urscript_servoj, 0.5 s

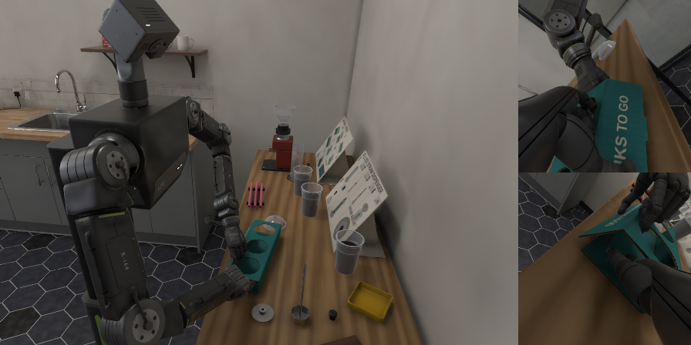R joints 19 28 -70 94 49 -45 -38, 303 6 -11, 1 -1 -100, 1 100 -1, 27, tips 46 87 63, 22 121 81, 3 132 82, -15 122 81, -33 103 71. L joints 12 62 -78 118 -15 -13 37, 264 130 44, 21 -14 -97, -37 90 -22, 44, tips 20 -1 99, 12 -79 101, 5 -36 63, -9 -34 56, -18 -33 50. Torso joints 928. Base. Camera 478 -725 808, -14 89 -43, 98 17 2
servoj([0.3293, 0.4806, -1.2156, 1.6399, 0.8635, -0.7804, -0.6672]) # right
rq_move(169) # right
set_thumb([0.046, 0.087, 0.063]) # right
set_index([0.022, 0.121, 0.081]) # right
set_middle([0.003, 0.132, 0.082]) # right
set_ring([-0.015, 0.122, 0.081]) # right
set_little([-0.033, 0.103, 0.071]) # right
servoj([0.2070, 1.0898, -1.3679, 2.0560, -0.2634, -0.2335, 0.6428]) # left
rq_move(116) # left
set_thumb([0.020, -0.001, 0.099]) # left
set_index([0.012, -0.079, 0.101]) # left
set_middle([0.005, -0.036, 0.063]) # left
set_ring([-0.009, -0.034, 0.056]) # left
set_little([-0.018, -0.033, 0.050]) # left
set_torso([0.928])
set_base([0.000, 0.000, 0.0000])

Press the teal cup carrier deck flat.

servoj([0.3318, 0.4794, -1.2222, 1.5874, 0.9526, -0.7315, -0.7542]) # right
rq_move(224) # right
set_thumb([0.047, 0.087, 0.063]) # right
set_index([0.023, 0.118, 0.084]) # right
set_middle([0.008, 0.101, 0.106]) # right
set_ring([-0.015, 0.119, 0.085]) # right
set_little([-0.033, 0.103, 0.072]) # right
servoj([0.2547, 1.1120, -1.3867, 2.0046, -0.3505, -0.0355, 0.5600]) # left
rq_move(167) # left
set_thumb([0.006, -0.004, 0.099]) # left
set_index([0.018, -0.073, 0.102]) # left
set_middle([0.005, -0.037, 0.063]) # left
set_ring([-0.009, -0.033, 0.055]) # left
set_base([0.000, 0.000, 0.0002])
